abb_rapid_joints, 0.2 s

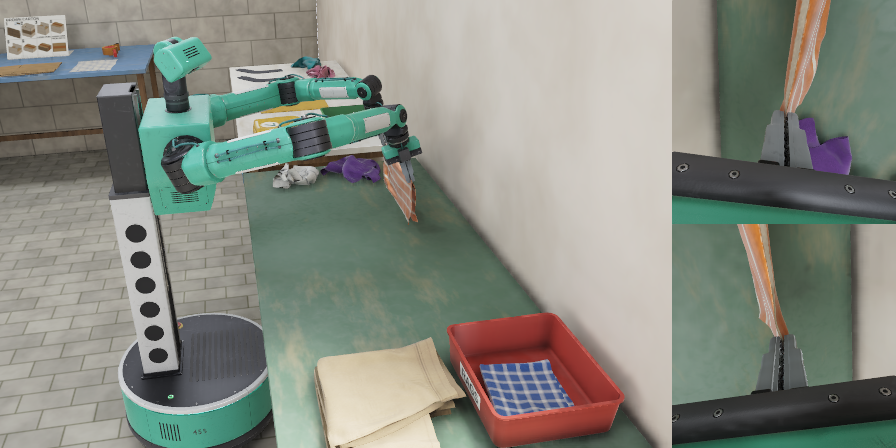R joints 112 30 -112 80 -82 72 -42, 742 -196 193, 28 -2 -96, 96 -2 28, 2. L joints 93 28 -82 77 78 -89 -42, 746 151 193, 28 0 -96, -96 3 -28, 2. Torso joints 549. Base. Camera 226 -1994 968, 14 88 -45, 99 -17 -3
T_ROB_R: MoveAbsJ [111.8,30.4,-112.3,79.8,-82.4,72.3,-41.7], vmax, fine, tool0;
T_ROB_R: g_MoveTo 2.2;
T_ROB_L: MoveAbsJ [93.3,27.6,-82.0,77.3,78.3,-89.2,-42.5], vmax, fine, tool0;
T_ROB_L: g_MoveTo 2.2;
Set_torso [548.5];
Set_base [0.0,0.0,0.0];

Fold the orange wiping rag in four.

T_ROB_R: MoveAbsJ [111.9,30.5,-112.3,79.9,-82.5,72.2,-41.6], vmax, fine, tool0;
T_ROB_R: g_MoveTo 0.2;
T_ROB_L: MoveAbsJ [93.3,27.6,-82.0,77.4,78.3,-89.2,-42.4], vmax, fine, tool0;
T_ROB_L: g_MoveTo 0.0;
Set_base [-0.1,0.0,0.0];
